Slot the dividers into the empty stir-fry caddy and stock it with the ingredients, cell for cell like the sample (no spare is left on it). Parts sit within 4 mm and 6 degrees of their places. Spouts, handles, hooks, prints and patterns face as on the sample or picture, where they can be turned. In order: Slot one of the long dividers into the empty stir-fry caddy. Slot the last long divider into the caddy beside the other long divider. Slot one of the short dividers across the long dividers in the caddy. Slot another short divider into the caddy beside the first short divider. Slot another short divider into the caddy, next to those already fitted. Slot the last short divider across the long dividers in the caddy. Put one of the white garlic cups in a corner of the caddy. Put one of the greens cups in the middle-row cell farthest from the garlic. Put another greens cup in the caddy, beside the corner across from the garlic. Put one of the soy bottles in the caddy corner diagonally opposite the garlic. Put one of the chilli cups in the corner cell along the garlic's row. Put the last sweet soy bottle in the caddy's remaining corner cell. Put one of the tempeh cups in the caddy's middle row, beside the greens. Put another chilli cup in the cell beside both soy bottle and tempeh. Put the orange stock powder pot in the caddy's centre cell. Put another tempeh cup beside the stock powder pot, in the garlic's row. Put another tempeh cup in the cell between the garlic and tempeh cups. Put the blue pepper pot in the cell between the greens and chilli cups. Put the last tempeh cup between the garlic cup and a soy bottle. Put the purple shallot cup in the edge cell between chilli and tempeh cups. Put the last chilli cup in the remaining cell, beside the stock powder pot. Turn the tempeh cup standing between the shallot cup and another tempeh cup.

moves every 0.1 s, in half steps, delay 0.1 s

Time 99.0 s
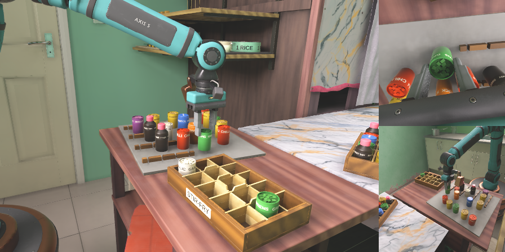C517 R513568445500600500413500451040

R513444459500570500500
R515464454498580501500
R518476449498582501500
R517484447498584501500
R517490447499584498500
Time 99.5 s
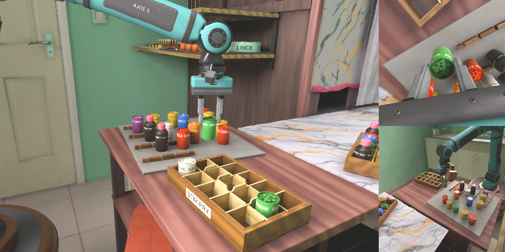C517 R516558436499600500400499495040

R517492445499584498500
R517496447499584498500
R517496445500584500500
R518498445500584500500
R519496446500584500500
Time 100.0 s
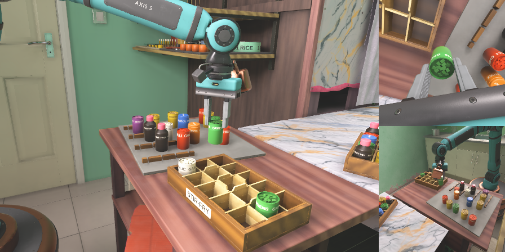C517 R520557425500600501414500551040

R519496446497584499500
R517496447497584499500
R517498445497584499500
R518498445500584500500
R519498446500584500500
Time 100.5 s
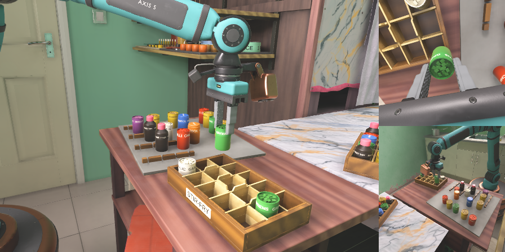C517 R523557414500600500457500590040

R518500445500584500500
R517504445500580500500
R516512450500566500500
R514518457498548501500
R509514471497528499500
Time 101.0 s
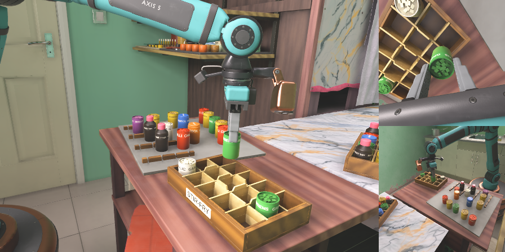C517 R527558403500600501512499599040

hold
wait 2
R498498501
hold
hold
R500518500
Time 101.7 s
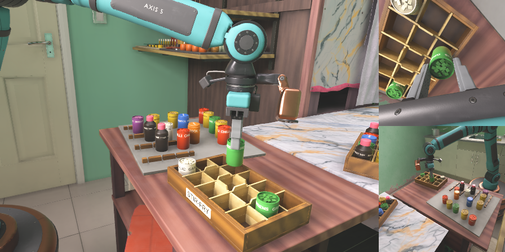C517 R529560399500600500524500597040

R502538499503498501500
R501556497
R499560498
R498550501
R496536501
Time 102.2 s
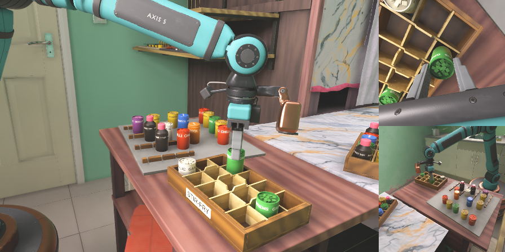C517 R529568399499600501524499597040

R498520501
R498510501
R498502501
R498500501
hold
hold
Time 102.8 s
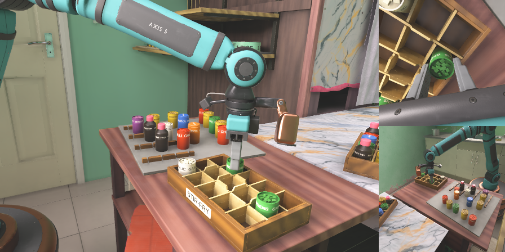C517 R529573399500600501524499597040

R498496501
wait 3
R498498501500500500514
hold
hold
R498496501
R498488501
R498470501499500498500
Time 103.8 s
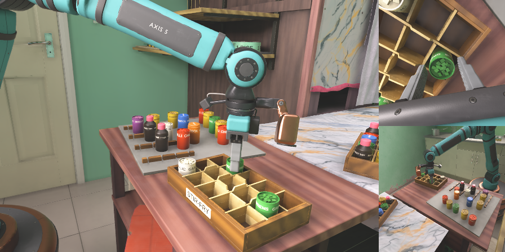C517 R529573399499600501524499597054

R491444505
R476414521
R453402542498502501483
R428416566
R409442585
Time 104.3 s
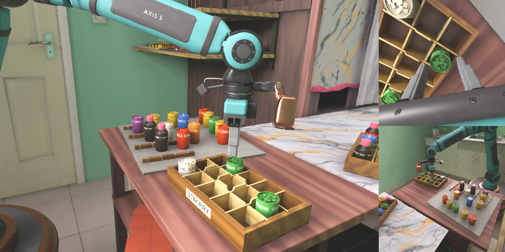C517 R527562402500600501524500597041

R396470597500502500500
R392486602
R390494603
R390496603500502500500
R390496603
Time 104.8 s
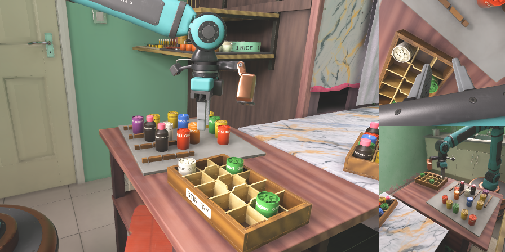C517 R508555420500600500525500597037

R390498603
R390500603502502499500
R398506596
R419514576
R442520552
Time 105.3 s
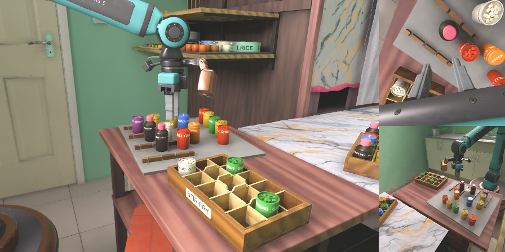C517 R487556441501600500526500596037

R468516529501502502500
hold
hold
R498498501
hold
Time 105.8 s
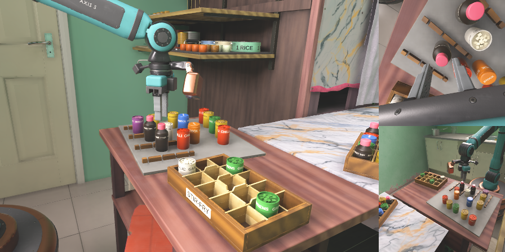C517 R480559448500600500527500596037

hold
R500514500500498500500
R500534500
R500544500
R500540500502498499500
R497526499
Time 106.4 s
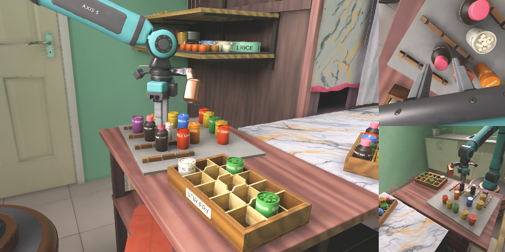C517 R480564448500600500526500596037

R497514499
hold
hold
R498500501500500500484
hold
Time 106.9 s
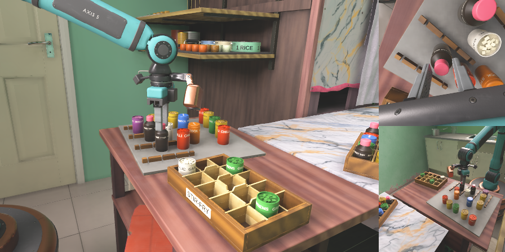C517 R480567448500600501526499597037

hold
R498498501500500500495
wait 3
R498484501
R499466498
R504432494499498498500
R512404485499496498500
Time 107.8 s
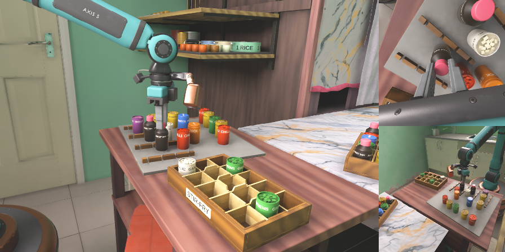C517 R480565448500600501526499597023

R530398464500486500500
R551412439500476500500
R572442415500466500500
R583468400498460501500
R588486394497456499500
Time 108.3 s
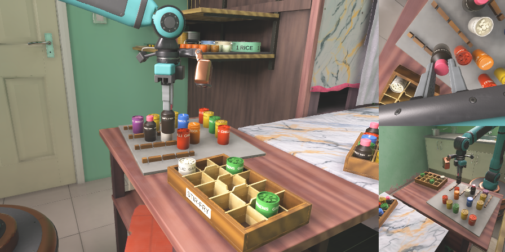C517 R487549440500600501515499599023

R591496391497456499500
R591498391499454498500
R591498391500456500500
R591496393500454500500
R591496393500456500500
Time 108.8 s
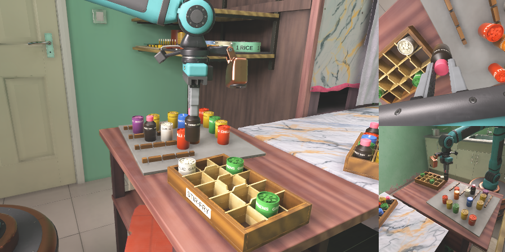C517 R505547418500600500484500599023

R589496394499454498500
R589498394499456498500
R589498394499454498500
R591498393499456498500
R591496393499454498500
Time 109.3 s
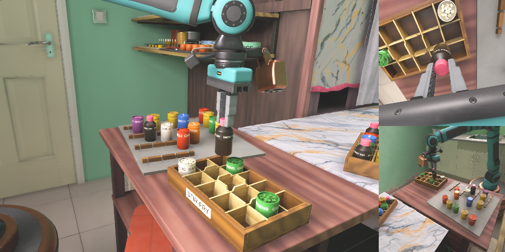C517 R523547397500600501454499589023

R591496391500456500500
R589498394498458501500
R588502396498462501500
R573510412497472499500
R555518434499482498500
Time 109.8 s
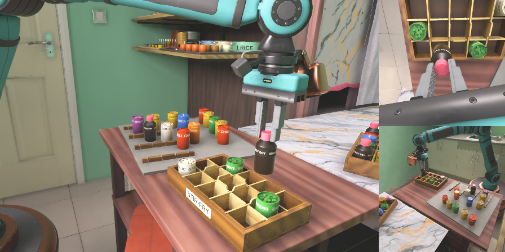C517 R542548375499600500430499571023

R530516459
R515510482
hold
hold
hold
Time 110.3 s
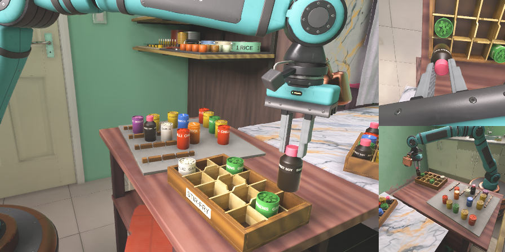C517 R549551366500600500424500565023

R498524501500502500500
R498552501500504500500
R498574501
R498578501
R498562501
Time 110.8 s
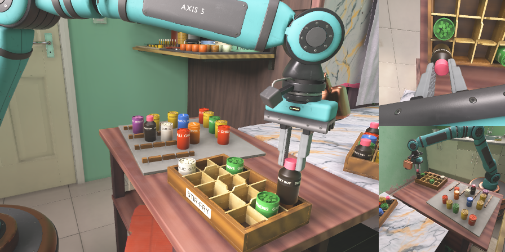C517 R549559366500600500426500567023

R496544501
R498524501
hold
R498502501
hold
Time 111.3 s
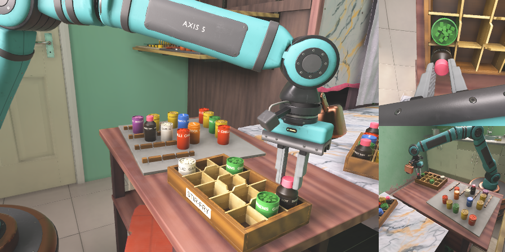C517 R549567366500600500426500567023

hold
R498498501500500500513
hold
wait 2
R496486501
R496466501
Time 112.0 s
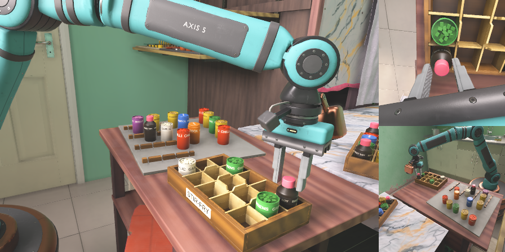C517 R549567366500600500426500567036

R487450517500498500500
R468440548500492500500
R448448580500482500517
R433464605499472498500
R427480615500464500500
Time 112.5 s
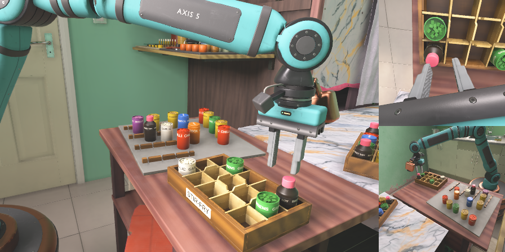C517 R546560371500600500423500564043

R424492621500460500500
R422496621500458500500
R422496621502458499500
R420496622502458499500
R422496621503458501500
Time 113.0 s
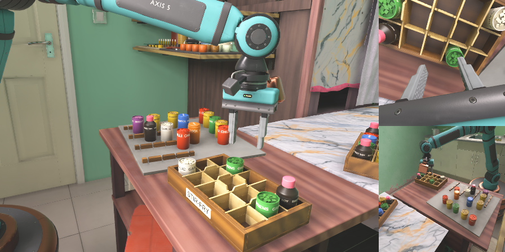C517 R532558395500600500409500541053

R422496621500458500500
R422496621500458500500
R420496622500458500500
R422496621501456502500
R422498621503456501500
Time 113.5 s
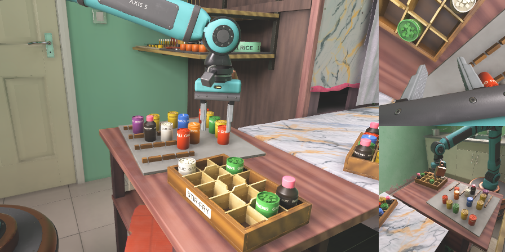C517 R517557420500600499401500513053

R422498621503458501500
R424504619502460499500
R425514618500462500500
R436530599500470500500
R455542571501480502500
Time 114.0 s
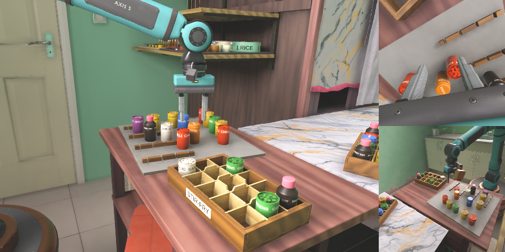C517 R502558444500600500401500484053

R474540539
R487528517
hold
hold
hold
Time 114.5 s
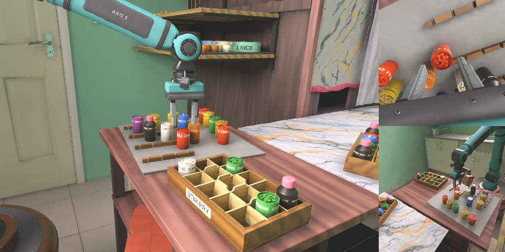C517 R496565453500600500403500475053

hold
R500516500
R499534498501498497500
R499542498
R499536498
R498522501
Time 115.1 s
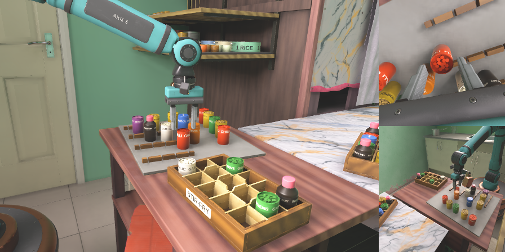C517 R497569453500600500403500475053

R498514501500500500484
hold
hold
hold
R498496501
R498482501500500500496
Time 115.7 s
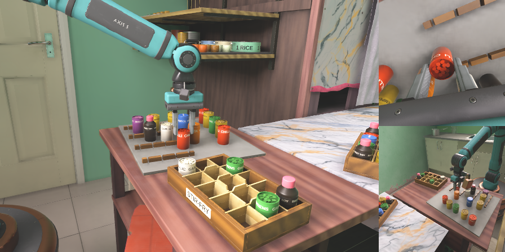C517 R497573453500600501403500474040

R499462498
R502428487500504500500
R506404470500512500500
R515402441500532500500
R524418413500552500500
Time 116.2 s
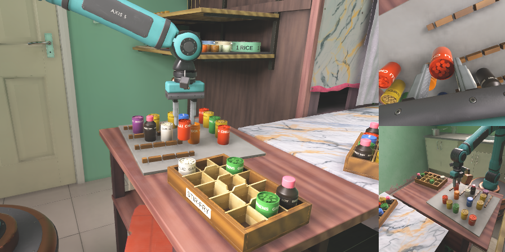C517 R497562451500600501403500478040

R533448390498570501500
R537472376498578501500
R539486371498582501500
R540494369498582501500
R540496369497582499500
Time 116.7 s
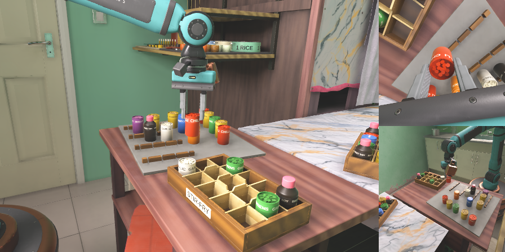C517 R504554428500600501403499526040

R538498369497582499500
R538498368499584498500
R538498368499584498500
R539500367500584500500
R540498369498582501500
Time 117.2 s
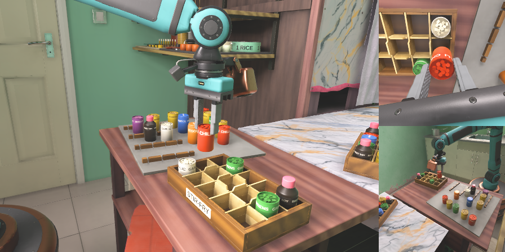C517 R512554402500600501434499575040

R540498369498582501500
R540498369498582501500
R538498369497584499500
R538498369497582499500
R539500371497576499500
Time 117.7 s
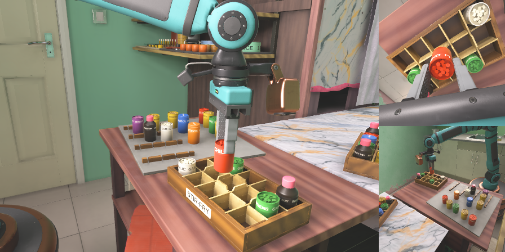C517 R520554375500600501486499599040

R538504374498568501500
R531514396500548500500
R524520424500528500500
R512516457
R504508482497504499500
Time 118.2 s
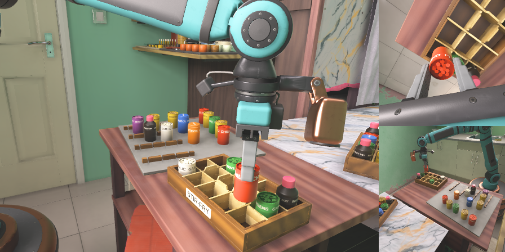C517 R526556354500600501523499597040

hold
hold
hold
R498524501
R500552500
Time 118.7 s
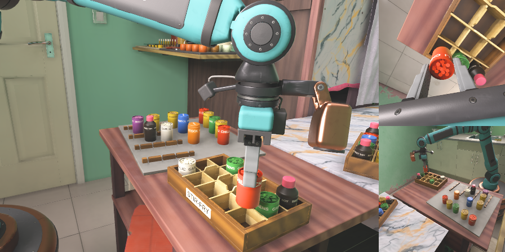C517 R527557352500600500524500597040

R500576500
R498578501
R496562501
R496542501
R498524501
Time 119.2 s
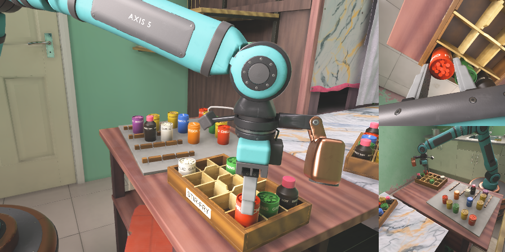C517 R527571352500600500524500597040

R498512501
R498504501
hold
hold
R498500501503500501514
hold
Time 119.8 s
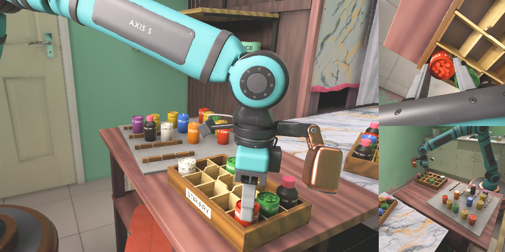C517 R527573352500600500524500597040

hold
hold
R496484501
R498462501
R491434512
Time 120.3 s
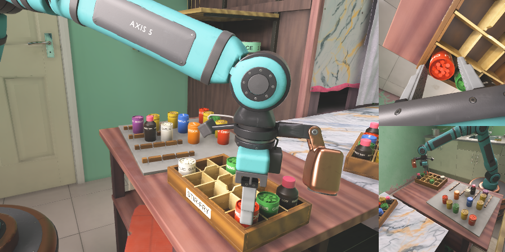C517 R527573352500600501524499597054

R482406532
R465402561497498499483
R450418592
R439448613
R433474626
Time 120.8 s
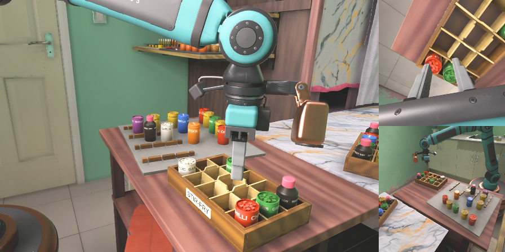C517 R522557362500600500523500597037

R430488631
R427494634
R427496634
R427496634
R428498632
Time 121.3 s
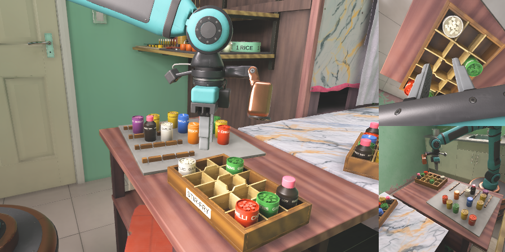C517 R508555389500600499523501597037

R428498632503498501500
R428498632
R427496634
R427496634
R427496634
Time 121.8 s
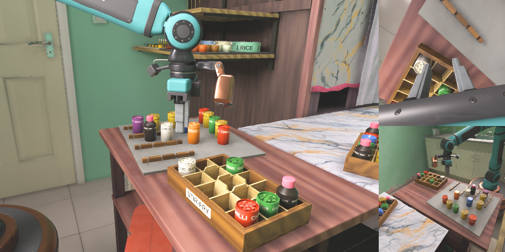C517 R495555415500600500522500597037

R427498634
R429498634
R429496634
R429498634
R429498634502498499500
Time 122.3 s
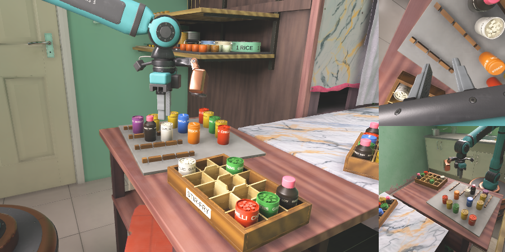C517 R481555442500600500522500597037

R429500634
R436506618
R449516595
R465520563
hold
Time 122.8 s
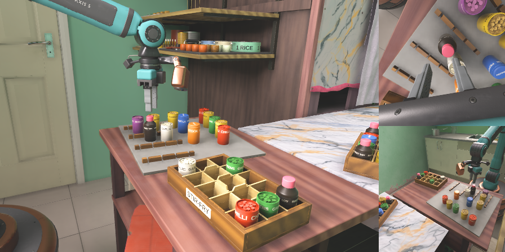C517 R469557466500600500521500598037

R492506513
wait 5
R499498498
hold
hold
R500518500
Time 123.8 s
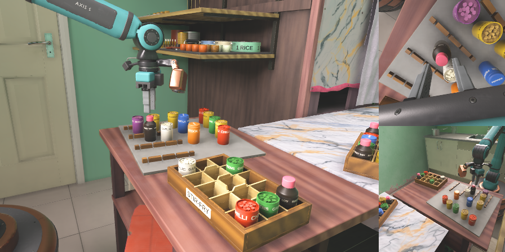C517 R468559469500600500522500598037

R500538500
R500546500
R497538499
R497524499
hold
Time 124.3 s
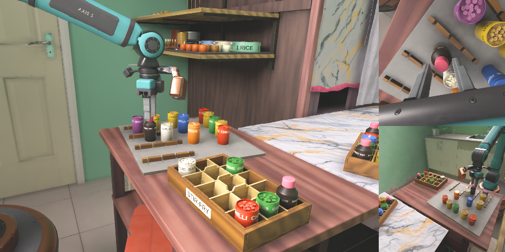C517 R468565469500600500521500598037

hold
hold
R497500499498500501483
hold
hold
